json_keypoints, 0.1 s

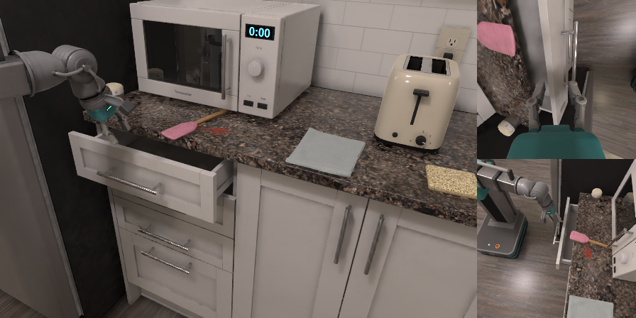R 196 697 949, 9 38 -92, -1 -92 -38, 36. Camera 784 131 1318, -38 79 -49, 89 45 3
{"arm": {"points": [184.7, 651.1, 1059.4, 195.9, 722.8, 959.8, 195.5, 671.3, 938.3]}}

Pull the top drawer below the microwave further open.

{"arm": {"points": [184.6, 651.1, 1031.5, 195.8, 722.8, 932.0, 195.4, 671.3, 910.5]}}
